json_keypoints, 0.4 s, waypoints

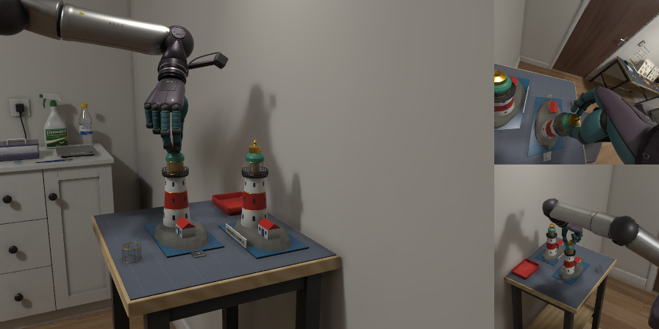R 615 37 191, 1 0 -100, -38 -92 -1, 24, tips 15 27 125, 24 67 125, 6 66 125, -10 41 66, -22 39 59. Base. Camera 469 -854 346, 31 92 -22, 95 -32 1
{"arm": {"points": [613.2, 37.0, 311.2, 623.5, 57.7, 191.4, 606.5, 16.8, 191.0], "thumb": [14.8, 27.1, 124.5], "index": [23.5, 66.5, 125.0], "middle": [6.2, 66.1, 125.4], "ring": [-10.0, 40.6, 65.6], "little": [-21.6, 38.9, 59.5]}, "base": [0.0, 0.0, 0.000]}

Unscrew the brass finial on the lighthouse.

{"arm": {"points": [614.2, 38.1, 310.5, 625.8, 54.5, 190.4, 601.6, 21.4, 190.6], "thumb": [14.9, 26.5, 124.5], "index": [23.5, 60.8, 125.5], "middle": [6.2, 63.8, 125.5], "ring": [-10.1, 40.6, 65.2], "little": [-21.4, 38.8, 59.5]}, "base": [0.3, 0.6, 0.000]}
